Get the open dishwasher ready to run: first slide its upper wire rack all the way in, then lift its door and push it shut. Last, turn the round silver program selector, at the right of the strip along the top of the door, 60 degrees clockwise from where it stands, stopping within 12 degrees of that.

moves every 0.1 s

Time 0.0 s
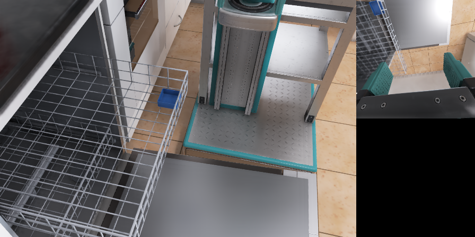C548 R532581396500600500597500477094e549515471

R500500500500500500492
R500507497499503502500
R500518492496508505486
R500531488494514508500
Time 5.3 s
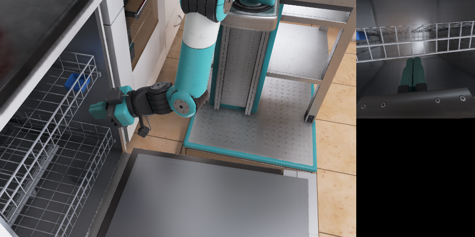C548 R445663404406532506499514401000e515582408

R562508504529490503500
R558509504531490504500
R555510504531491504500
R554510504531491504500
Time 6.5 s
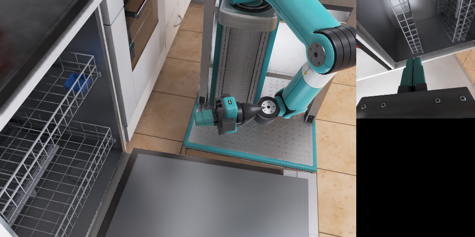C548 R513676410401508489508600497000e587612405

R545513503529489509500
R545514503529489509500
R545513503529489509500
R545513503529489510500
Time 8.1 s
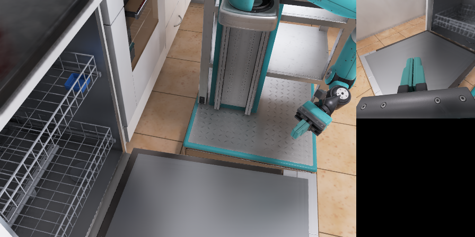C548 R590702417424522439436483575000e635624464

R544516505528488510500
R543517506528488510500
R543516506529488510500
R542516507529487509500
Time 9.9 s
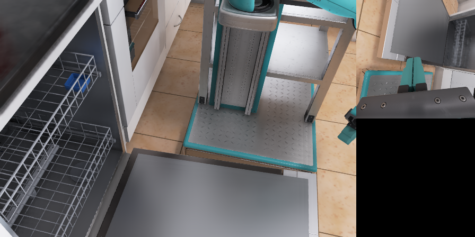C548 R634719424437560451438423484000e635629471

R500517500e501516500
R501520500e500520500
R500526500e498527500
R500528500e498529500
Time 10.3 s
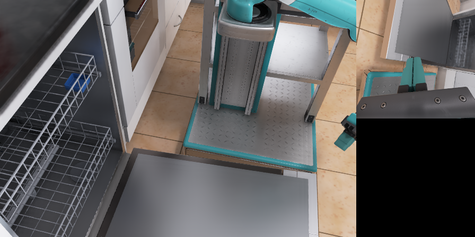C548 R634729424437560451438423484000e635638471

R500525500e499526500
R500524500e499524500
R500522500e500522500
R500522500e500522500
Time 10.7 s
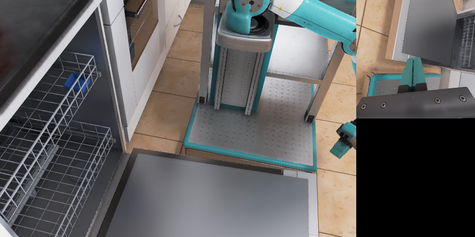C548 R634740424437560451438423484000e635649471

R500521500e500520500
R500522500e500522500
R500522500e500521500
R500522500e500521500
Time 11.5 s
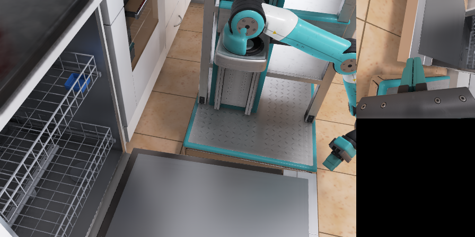C548 R634759424437560451438423484000e635669471

R500522500e500522500
R500522500e500522500
R500521500e500520500
R500520500e501519499
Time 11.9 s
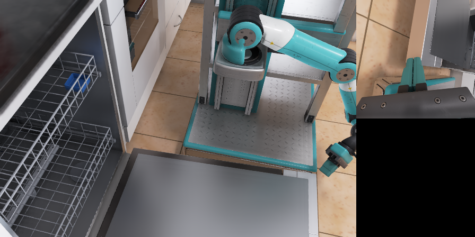C548 R634769424437560451438423484000e635678471

R500516500e502514499
R500511500e502509499
R501507500
hold
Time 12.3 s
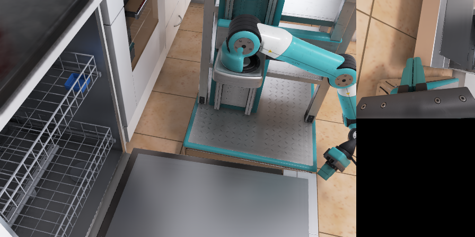C548 R634774424437560451438423484000e636683471

R500501500
hold
hold
R498515499502502500500
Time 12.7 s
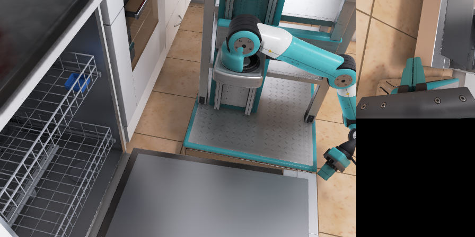C548 R634774424437560451438423484000e635683471

R497529498503503500500
R493533495504504499500
R490528491504504498500
R489522489503503498500
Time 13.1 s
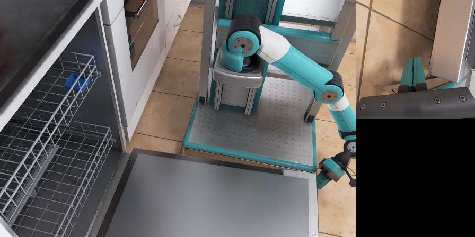C548 R631787421435564459436425484000e629699468

R489517490502502498500
R487513491501502499500
R485510492500501501500
R483506494498500503500
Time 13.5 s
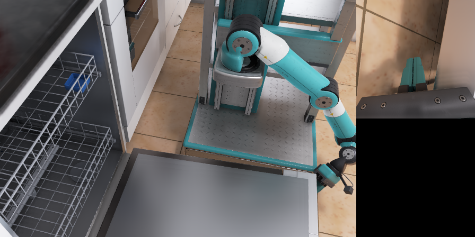C548 R627791419434564460436425484000e625703465

R477506492498501504500
R476506492498502503500
R502502498500499499500
R500500500500500500500
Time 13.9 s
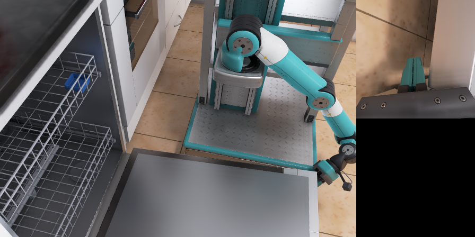C548 R624786421428558462442420486000e624706467

hold
hold
R505509495e491513500
Re491513500
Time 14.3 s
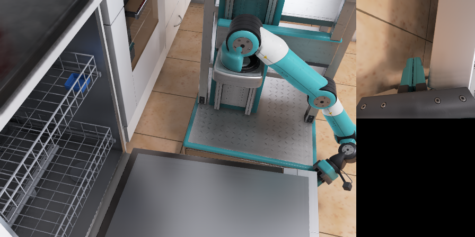C548 R624786421429558461442420486000e625705467

hold
hold
R503504497
Re493509500
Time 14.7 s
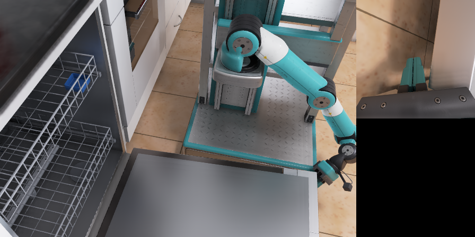C548 R625787420430559460441420485000e624705467

R501498497502501499500
R500489497501504500500
R498479496501506501500
R496471496501508502500
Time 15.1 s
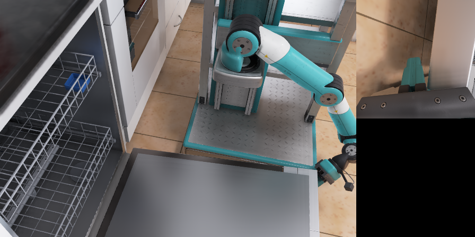C548 R624781420427559465441420488000e628699465

R493458496502511502500
R489445497502513502500
R486436498502515501500
R484434499502515500500
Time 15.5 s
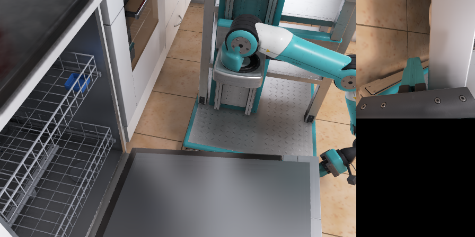C548 R619759419420557481442419498000e634672456

R481432500502515499500
R478432503502515499500
R476433504502515498500
R474436505501514498500
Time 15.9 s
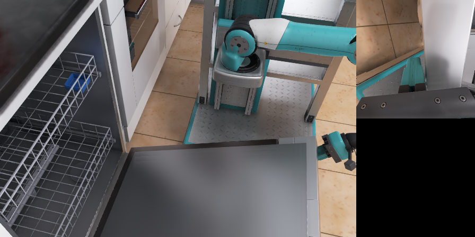C548 R610732420420560499440420509000e630640448

R471436506500514498500
R469438506499513498500
R466438507498512499500
R463439508497512499500
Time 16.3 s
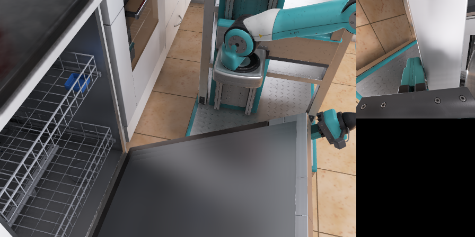C548 R597706423423562512441422522000e617613446

R460442509496511499500
R458444509495510500500
R455446510494510500500
R454448511493510500500
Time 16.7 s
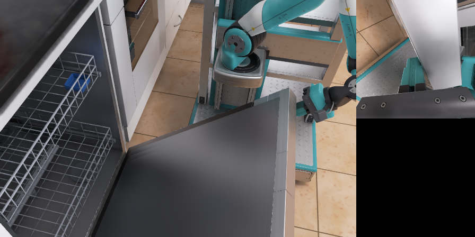C548 R581683427426565517443426536000e599591451

R451450512493510501500
R450453512492510501500
R447454513490510501500
R447457514490510501500
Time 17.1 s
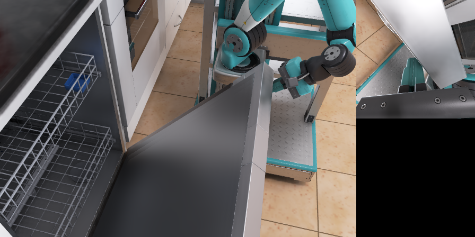C548 R560663431428567519449431552000e578577462

R444458515489510502500
R443461515488510502500
R441464516488510503500
R441467516488510504500
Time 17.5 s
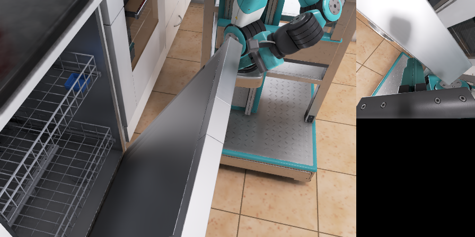C548 R537648436429569517459441569000e559571477

R439469517487511505500
R437470518486511505500
R438473518488511507500
R436474518488512509500
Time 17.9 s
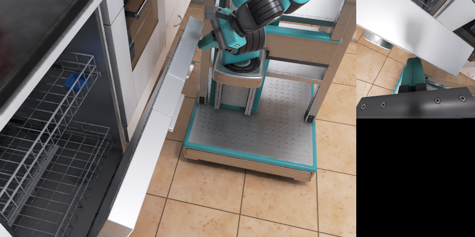C548 R511636442427567515474453584000e550570492

R434476519488512510500
R434479519489512511500
R435482519490511511500
R434484519491510512500
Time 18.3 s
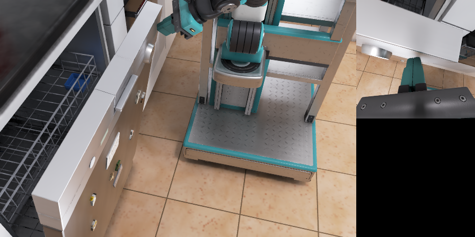C548 R483628449421559517494465594000e554571496

R435487518492509511500
R440490516493507509500
R449493514494506508500
R464495511496504506500
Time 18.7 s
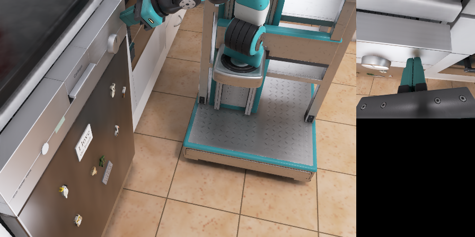C548 R460625455416551520507474596000e554570487

R474498507497502504500
R478498506498501503500
R478498507498501503500
R477498507
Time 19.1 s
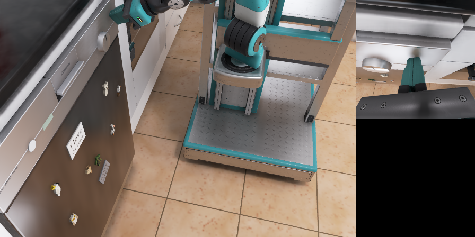C548 R454625457415549520509477597000e551570484

R481498506
R486498505500500501500
hold
hold
R500500499500499500500
